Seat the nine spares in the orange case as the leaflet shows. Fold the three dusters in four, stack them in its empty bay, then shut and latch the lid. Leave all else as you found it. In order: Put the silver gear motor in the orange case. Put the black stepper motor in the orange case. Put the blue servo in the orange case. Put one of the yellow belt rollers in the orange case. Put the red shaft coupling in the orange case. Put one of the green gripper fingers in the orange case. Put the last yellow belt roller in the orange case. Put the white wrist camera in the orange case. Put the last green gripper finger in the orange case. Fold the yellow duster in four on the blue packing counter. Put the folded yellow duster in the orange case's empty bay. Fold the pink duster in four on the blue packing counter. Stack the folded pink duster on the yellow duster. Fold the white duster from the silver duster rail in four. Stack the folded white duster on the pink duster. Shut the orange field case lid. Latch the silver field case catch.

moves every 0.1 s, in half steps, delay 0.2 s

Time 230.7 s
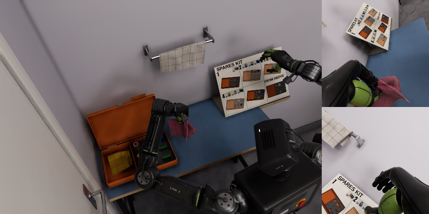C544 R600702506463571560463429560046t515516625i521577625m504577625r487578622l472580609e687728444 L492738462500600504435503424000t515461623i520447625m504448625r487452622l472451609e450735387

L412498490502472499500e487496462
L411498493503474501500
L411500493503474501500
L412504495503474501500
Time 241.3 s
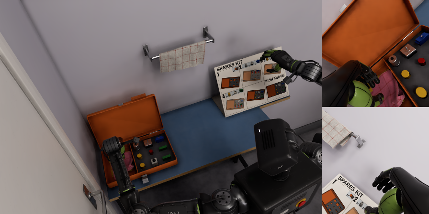C544 R600702506463571560463429560046t515516625i521577625m504577625r487578622l472580609e687728444 L413759437498600496523496403020t515471624i521435625m504437625r488436621l472435610e443744354

L481542502490496493500t500496500i500504500m500504500r500505500
L483542501493496494500t499496500i500504500m500503500r500503500
L489536501496496497500t499496500i500504500
L496530502t500499500i500501500
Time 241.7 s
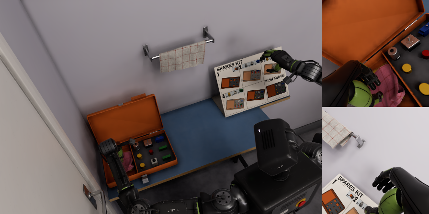C544 R600702506463571560463429560046t515516625i521577625m504577625r487578622l472580609e687728444 L408768437504599488525488404010t516467624i521440625m504443626r488443622l473442610e443745358

L500526500t501493498i500504499m500502499
L502526499500500500500t500498500i500501500m500501500
L502526499t501494498i500503499m500502499
L500526500t501491497i500505498m500502499
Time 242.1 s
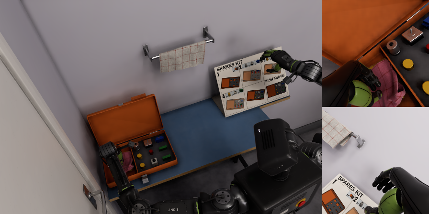C544 R600702506463571560463429560046t515516625i521577625m504577625r487578622l472580609e687728444 L407776437505599487527486405003t515462624i521444625m504445625r488444622l473442610e443747358

L500520500t500502501i500499500m500499500
L501514497i500498501
hold
hold
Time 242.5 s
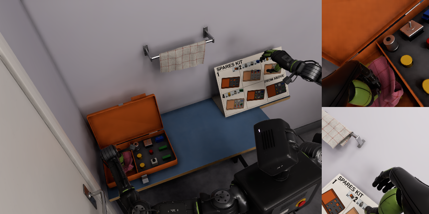C544 R600702506463571560463429560046t515516625i521577625m504577625r487578622l472580609e687728444 L407782437506599486527485405000t516457623i521446624m504447624r488444622l473442610e443749357

L500498500
hold
hold
L505496497
L509494496
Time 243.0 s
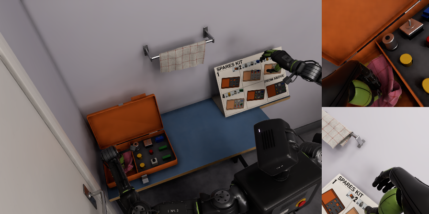C544 R600702506463571560463429560046t515516625i521577625m504577625r487578622l472580609e687728444 L407783437505599487527486405002t515461624i521445625m504445625r488444622l473442610e443749356

L513490494
L516490492
L518492492
L520496491
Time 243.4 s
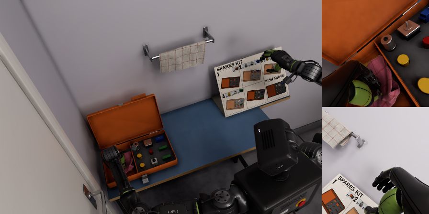C544 R600702506463571560463429560046t515516625i521577625m504577625r487578622l472580609e687728444 L408782436505599486527486405002t515461624i521445625m504445625r488444622l473442610e443749355

L520498491
L518498492
L517498490
L517500490
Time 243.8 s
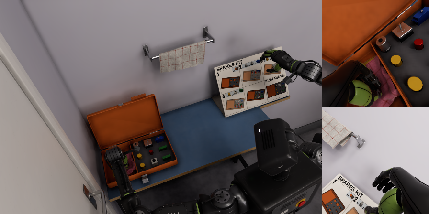C544 R600702506463571560463429560046t515516625i521577625m504577625r487578622l472580609e687728444 L413781434505599487527486405002t515461624i521445625m504445625r488444622l473442610e443749351

L515502491
L513502490
L513504490
L512506488
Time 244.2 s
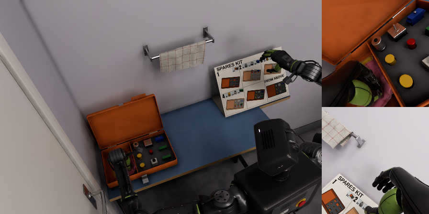C544 R600702506463571560463429560046t515516625i521577625m504577625r487578622l472580609e687728444 L416781432505599486527486405002t515461624i521445625m504445625r488444622l473442610e443748348

L511506486
L509504487
L506502489
L505502491
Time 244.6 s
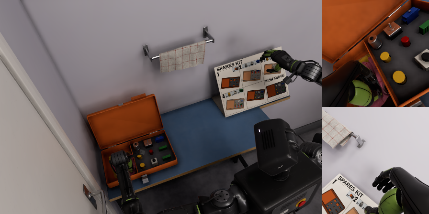C544 R600702506463571560463429560046t515516625i521577625m504577625r487578622l472580609e687728444 L418783430505599487527486405002t515461624i521445625m504445625r488444622l473442610e444748344

hold
Lt499501500
L500502500
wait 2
L501496497
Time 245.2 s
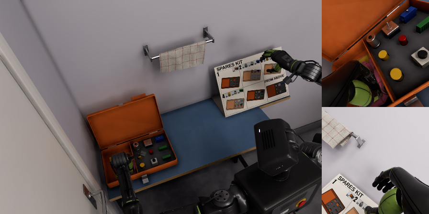C544 R600702506463571560463429560046t515516625i521577625m504577625r487578622l472580609e687728444 L419783428505599487527486405002t515462624i521445625m504445625r488444622l473442610e444747342

L501488497
L499480498
L499472498
L500468500t501500500
L500464504503502501500
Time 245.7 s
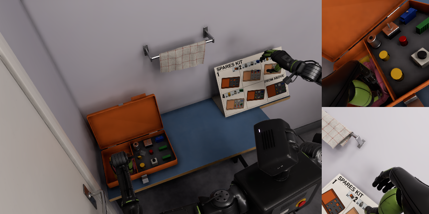C544 R600702506463571560463429560046t515516625i521577625m504577625r487578622l472580609e687728444 L419781428505599486527485405003t514462624i521445625m504445625r488444622l473442610e444747342

L499460512504502503500
L497456517504502505500
L497452521506504504500
L497450521506504504500
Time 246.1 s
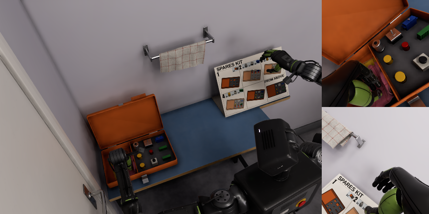C544 R600702506463571560463429560046t515516625i521577625m504577625r487578622l472580609e687728444 L419774429504599488526487404003t515462624i521445625m504445625r488444622l473442610e444746344

L497452521506504504500
L497454521506504504500
L496462515506502504500e498488514
L499472512504502503500
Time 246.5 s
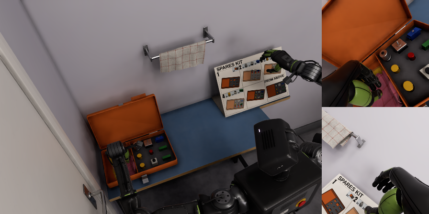C544 R600702506463571560463429560046t515516625i521577625m504577625r487578622l472580609e687728444 L418764433501600492524492403003t515462624i521445625m504445625r488444622l473442610e443745350

L500484504
L501494502
L500498500501500502500
hold
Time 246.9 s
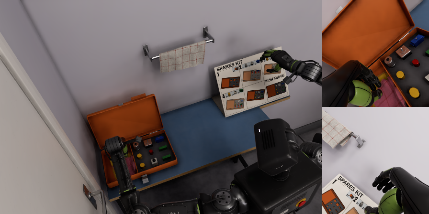C544 R600702506463571560463429560046t515516625i521577625m504577625r487578622l472580609e687728444 L417758436499600495522495403003t515462624i521445625m504445625r488444622l473442610e443744353

hold
L496508500502500499500t500506500i500494500m500493500r500494500l500494500
L489520501502498499500t500518500i500486500m500482500r500482500l500482500
L482532500504496498500t500520500i500481500m500484500l500481500
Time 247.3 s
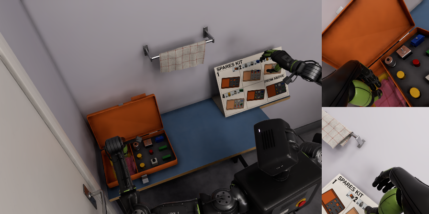C544 R600702506463571560463429560046t515516625i521577625m504577625r487578622l472580609e687728444 L417758436499600495522496403003t515462624i521445625m504445625r488444622l473442610e443744353

L476540500504494498500i500484500m500487500
L474544501503494496500m500492500r500493500l500493499
L477544502504496498500
L483538501504498498500
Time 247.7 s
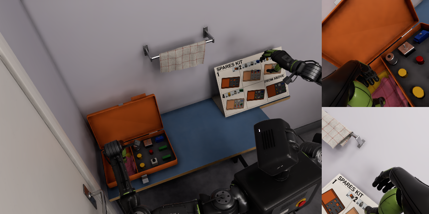C544 R600702506463571560463429560046t515516625i521577625m504577625r487578622l472580609e687728444 L413764436500600497525497403040t515481624i521426625m504427625r488427622l473423610e443745351

L489534501502498499500
L496530500
L499530498
L500528500
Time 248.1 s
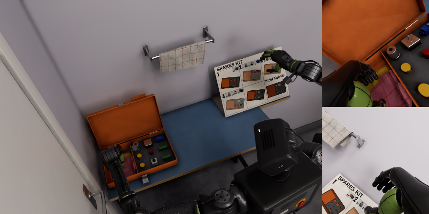C544 R600702506463571560463429560046t515516625i521577625m504577625r487578622l472580609e687728444 L409772437502600499527499404046t515483624i521422625m504422625r488423622l473420609e443748349

L500528500
L502522499
L502516499
hold
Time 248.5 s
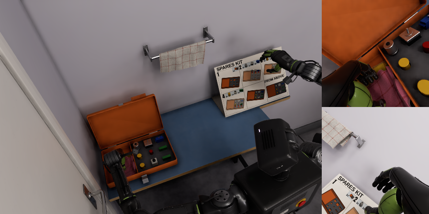C544 R600702506463571560463429560046t515516625i521577625m504577625r487578622l472580609e687728444 L409780437501600499527499404046t515483624i521422625m504422625r488422622l473420609e444749348

hold
hold
L500502500
L500506500
